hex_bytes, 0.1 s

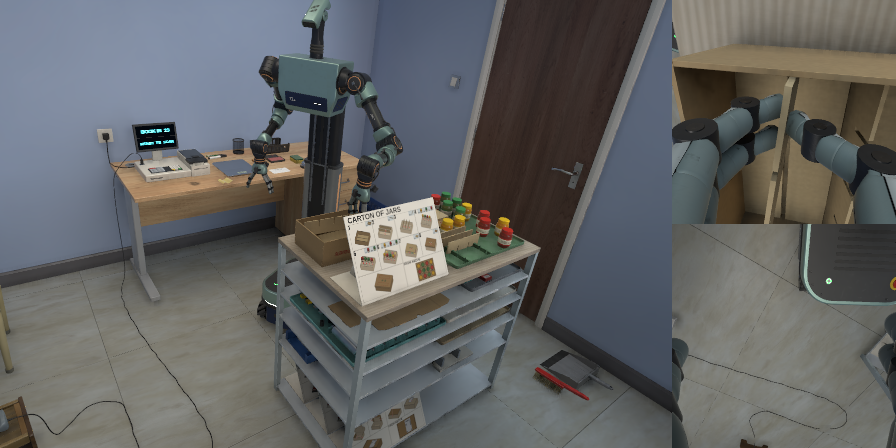R -342 949 2275, 1 100 -1, 93 -1 -38, 126, tips 0 -75 146, 12 74 147, -12 74 147. L 151 779 1654, -9 98 15, 55 17 -82, 0, tips 0 8 144, 12 -5 146, -12 -8 145. Base. Camera 1751, 4 45 89, 100 -9 0

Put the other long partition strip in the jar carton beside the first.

8008008008008008000008008008008008008008008008008057F48867EB7E67A8FFF800800800800800800800800800800800800
